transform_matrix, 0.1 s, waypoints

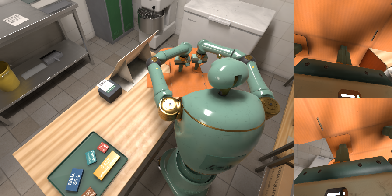R 634 -36 22, 0 1 -100, 2 100 1, 0. L 616 91 15, 1 0 -100, 2 100 0, 0. Base. Camera -305 355 911, 59 0 -81, 0 -100 0
right matrix: -1.000 0.023 0.000 0.634 0.023 1.000 0.007 -0.036 0.000 0.007 -1.000 0.022; gripper: 0.000
left matrix: -1.000 0.016 0.014 0.616 0.016 1.000 0.003 0.091 -0.014 0.004 -1.000 0.015; gripper: 0.000
base: 0.000 0.000 0.000

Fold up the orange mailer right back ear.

right matrix: -1.000 0.021 -0.001 0.623 0.021 1.000 0.011 -0.056 0.002 0.011 -1.000 0.072
left matrix: -1.000 0.007 0.009 0.577 0.006 1.000 -0.007 0.111 -0.009 -0.007 -1.000 0.045
base: 0.000 0.000 0.001
